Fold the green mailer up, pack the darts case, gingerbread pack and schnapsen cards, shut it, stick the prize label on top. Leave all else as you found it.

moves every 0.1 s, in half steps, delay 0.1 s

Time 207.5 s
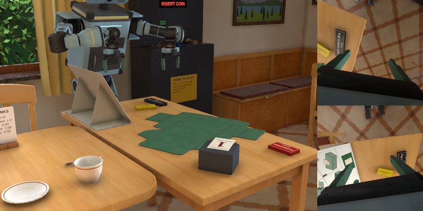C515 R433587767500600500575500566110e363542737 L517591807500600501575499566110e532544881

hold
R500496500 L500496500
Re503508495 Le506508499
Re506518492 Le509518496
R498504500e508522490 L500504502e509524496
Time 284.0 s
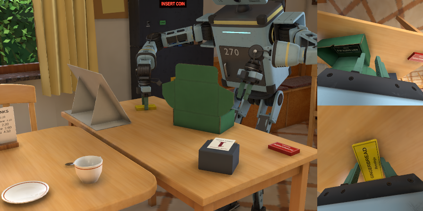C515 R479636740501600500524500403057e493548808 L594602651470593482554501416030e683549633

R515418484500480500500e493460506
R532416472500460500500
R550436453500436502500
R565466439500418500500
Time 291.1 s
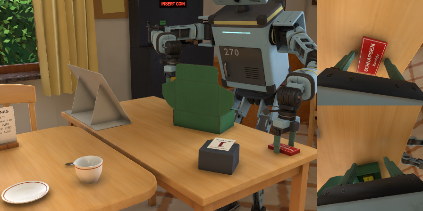C515 R517602701500600500557499582076e496535774 L621637579500600501580500560086e670559634

hold
hold
hold
hold
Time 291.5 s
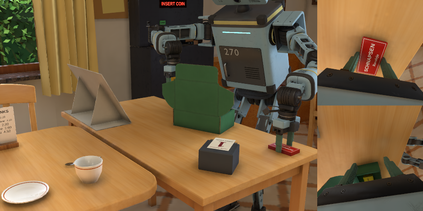C515 R517602701500600500557499582076e496535774 L621637579500600501580500560060e670559634

hold
L500470500
L499440504
L493418522500498500500e539458491
L485416549500494498500
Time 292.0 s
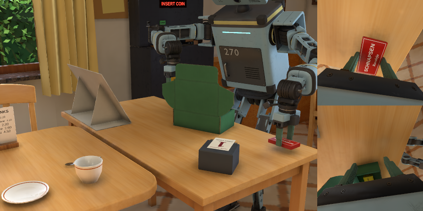C515 R517602701500600500557499582076e496535774 L621626581500600500580500560060e675554633

L472436581500490500500
L464462605500490500500
L460476615502488500500
L458478615502488500500
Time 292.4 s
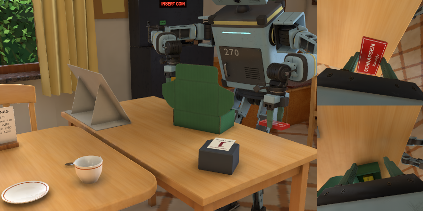C515 R517602701500600500557499582076e496535774 L613616601500600499575500566060e683551633

L458478615502488500500e498498500
L454480614502488500500e485498497
L444482610502488500500
L435486604502490500500
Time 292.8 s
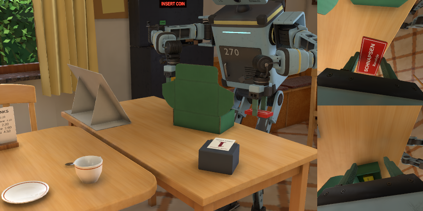C515 R517602701500600500557499582076e496535774 L605611622500600499569500572060e682550633

L422488595502490501500
L412492587502490501500
L406494580500492500500e398514504
L403494577500492500500e394508511
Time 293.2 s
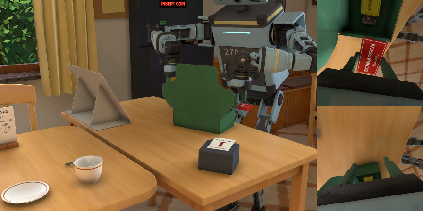C515 R517602701500600500557499582076e496535774 L587609642500600500564500577060e666555633

L403496575500492500500e392510520
L403496575500494500500e392510528
L406498572500494500500e395508536
L412498560500494502500e407502539
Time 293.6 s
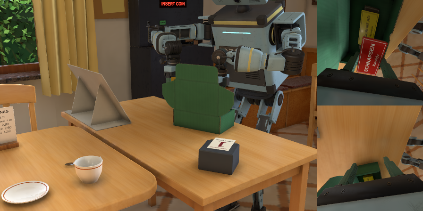C515 R517602701500600500557499582076e496535773 L563608660500600500559500581060e637557639

L429504523500496502500
L453510485
L478508477
hold
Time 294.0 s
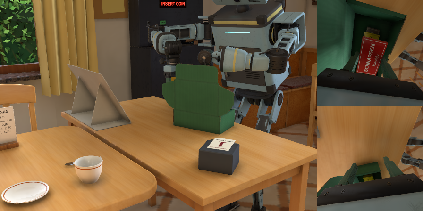C515 R517602701500600500557499582076e496535774 L552610661500600500558500582060e627557644

L500500500
L500500500
L500506500
L500528500
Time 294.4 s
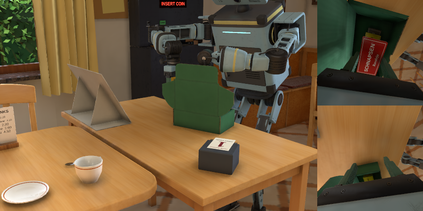C515 R517602701500600500557499582076e496535774 L552610661500600500558500582060e627557644

L500554502
L502566501
L500564500
L500550500
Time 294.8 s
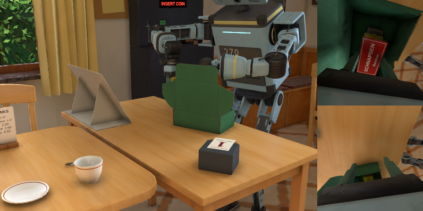C515 R517602701500600500557499582076e496535774 L552623661500600500558500582060e628563646

L500530500500500500519
L500514500
hold
hold
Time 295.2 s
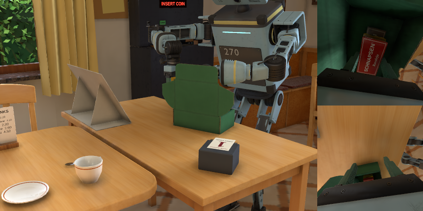C515 R517602701500600500557499582076e496535774 L552627661500600500558500582060e628565647

hold
hold
hold
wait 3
L500468500e498480490
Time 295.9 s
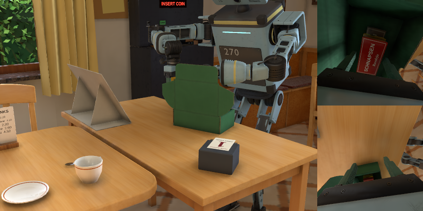C515 R517602701500600500557499582076e496535774 L552627661500600500558500582079e628566647

L504436499e502466481
L521406495e518458473
L550400492e541458463
L590426480
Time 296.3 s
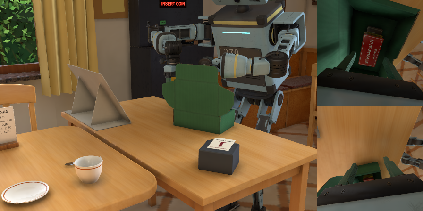C515 R517602701500600500557499582076e496535774 L554615661500600500558500582079e629560643

L625466474
L637484471
L633490472e632486474
L614494479e614482485
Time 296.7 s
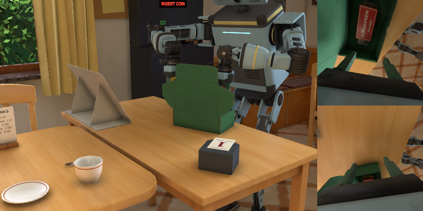C515 R517602701500600500557499582076e496535774 L578604656499600500558501582079e652556634

L588494483
L550498492
L516500496
hold
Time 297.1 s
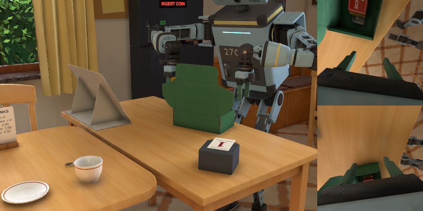C515 R517602701500600500557499582076e496535774 L597603653499600500558500582079e671553632

hold
L500500500 B500500499
B501505489
B503513472
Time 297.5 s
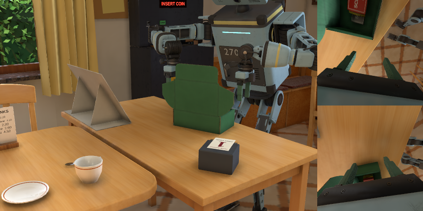C515 R517602701500600500557499582076e496535774 L597603652500600500558500582079e671553632

B505520455
B506524446
B506524446
R500500500 B504519456
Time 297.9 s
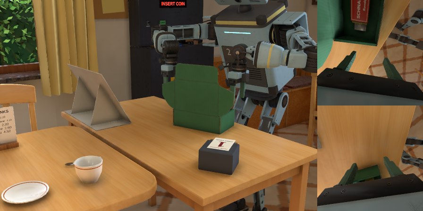C515 R514602709500600500568500573076e504535786 L586603650500600500568500573079e654553618

B502511473
hold
hold
hold
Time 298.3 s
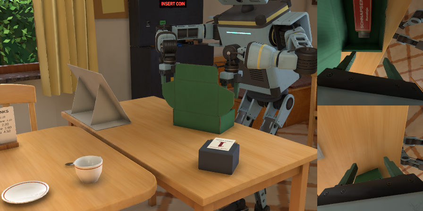C515 R513602714500600500573499568076e507535789 L580603650500600500573500568079e649553615

hold
hold
hold
hold
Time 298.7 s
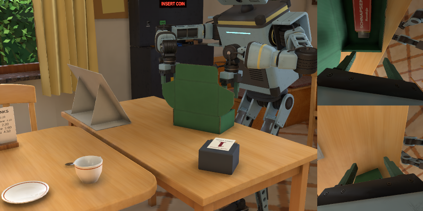C515 R513602714500600500573499569076e507535789 L581603650500600500573500568079e649553615

R497484480500498498464 L503480485500500500462
R493464454497496497500 L504460466498504500500
R491442428495496497500 L507452451492526508500
R489430412495494495500 L505458445485548514500
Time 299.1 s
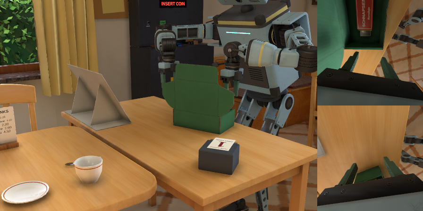C515 R512598709502600499572499570076e507534786 L581598647500600500574500567057e651550614

R487422402495492495500 L502474450479566517500
R484424399494492493500 L498490459476576520500
R487440402491490490500 L496496466475576523500
R488458406487486489500 L497496470477574522500e564484501
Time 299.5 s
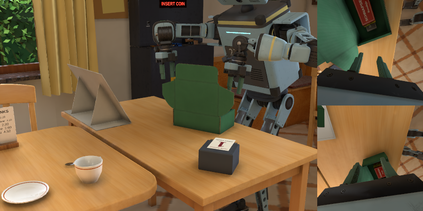C515 R508581686507600495567498574045e515528762 L581592635481598488596521519041e664546613

R491480420487484487500 L497496472476576520500e566480502
R493498436487484487500 L497494472474578521500
R495506462490490492500 L497496472475580523500
R497502486 L498494474475580523500
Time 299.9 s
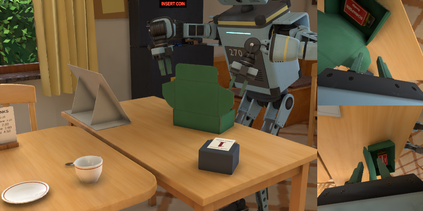C515 R507577671517598489559499581040e522529750 L581592630462592487589532468041e675543614

R498500499498500500500 L498494476477576522500
L499494478476570520500
L501496477478566518500
L502496481479562517500
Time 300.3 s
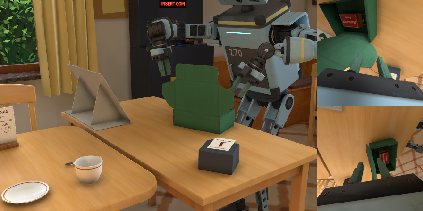C515 R507577669518597487558500582040e523529748 L581590624442582501545533417041e690539617

L500496484481558517500
L502496483481558517500
L502496483481558517500
L502498483481558515500
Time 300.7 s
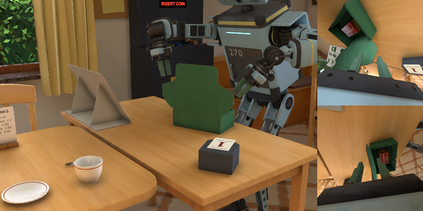C515 R507577669518597487558500582040e523529748 L581590620437576515506525403041e692539618

L504498485479560515500
L506498482478562518500
L504498485481556517500e478506493
L503500489486544512500e478504493
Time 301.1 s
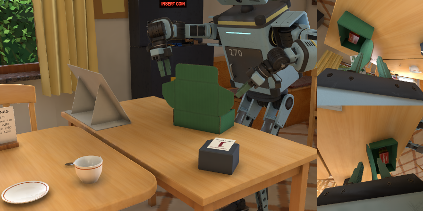C515 R507577669518597487558500582040e523529748 L582589616439572533461509408041e690541617

L502498493492526508500
L501500498497510503500
hold
hold
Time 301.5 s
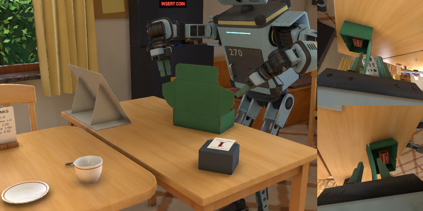C515 R507577669518597487558500582040e523529748 L582589615442570541442500418041e687541616

R501518496500498500500 L490514509
R502538489 L478528518
R503550489 L472536521
R506550490 L470534522500498500500
